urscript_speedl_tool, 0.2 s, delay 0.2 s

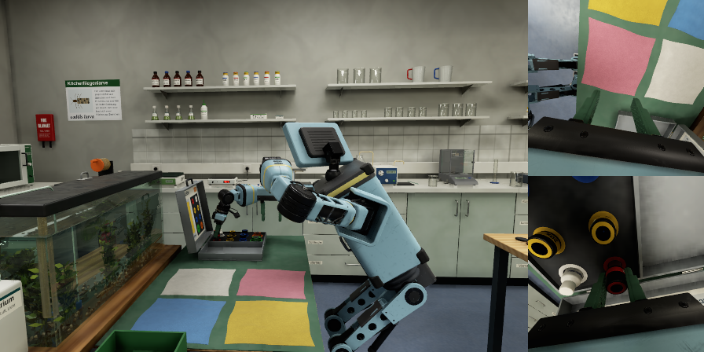R -257 518 1755, -26 97 1, -6 -1 -100, 31. L 28 325 1314, -1 100 1, -100 -1 9, 55. Base. Camera 579, 0 12 99, 100 1 0

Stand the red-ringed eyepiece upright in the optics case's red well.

speedl(in_tool([0.005, 0.000, 0.025, 0.00, 0.00, 0.00]), a=5) # right
rq_move(217) # right
speedl(in_tool([0.000, 0.000, 0.000, 0.00, 0.00, 0.00]), a=5) # left
rq_move(127) # left
set_base([0.000, 0.000, 0.00])
